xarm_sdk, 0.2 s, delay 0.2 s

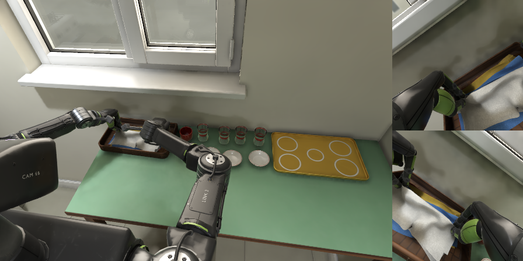R 644 38 53, 16 12 -98, 98 5 17, 0, tips 18 38 124, 18 51 126, 5 47 123, -10 43 56, -22 42 51. L 671 231 57, 16 -13 -98, -98 5 -17, 0, tips 18 -31 124, 25 -45 124, 6 -45 124, -10 -43 56, -22 -41 51. Base. Camera -38 -289 819, 68 15 -71, 17 -98 -5
right.set_servo_cartesian([643.5, 38.4, 52.6, 170.2, -6.4, 93.9])
right.set_gripper_position(0)
right.move_thumb(17.6, 37.9, 124.0)
right.move_index(18.1, 51.5, 125.8)
right.move_middle(5.5, 47.2, 123.5)
right.move_ring(-9.8, 43.0, 56.4)
right.move_little(-21.8, 41.6, 51.4)
left.set_servo_cartesian([671.1, 230.6, 57.5, -170.4, -6.9, -94.1])
left.set_gripper_position(0)
left.move_thumb(18.0, -31.2, 124.1)
left.move_index(24.7, -44.9, 123.9)
left.move_middle(6.0, -44.9, 124.2)
left.move_ring(-9.9, -42.9, 56.2)
left.move_little(-21.8, -41.4, 51.1)
base.move(0.0, 0.0, 0.0)

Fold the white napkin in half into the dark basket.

right.set_servo_cartesian([644.0, 38.5, 53.3, 170.1, -6.4, 93.9])
right.set_gripper_position(268)
right.move_thumb(15.1, 23.5, 124.3)
right.move_index(23.9, 69.8, 125.5)
right.move_middle(6.2, 69.1, 125.6)
right.move_ring(-9.8, 41.0, 64.4)
right.move_little(-20.8, 39.5, 58.4)
left.set_servo_cartesian([671.6, 230.8, 58.0, -170.3, -6.9, -94.1])
left.set_gripper_position(268)
left.move_thumb(15.3, -24.0, 124.7)
left.move_index(23.7, -69.8, 125.5)
left.move_middle(5.8, -70.5, 124.8)
left.move_ring(-9.8, -40.2, 65.7)
left.move_little(-21.7, -39.8, 57.1)
base.move(0.0, -0.1, 0.0)
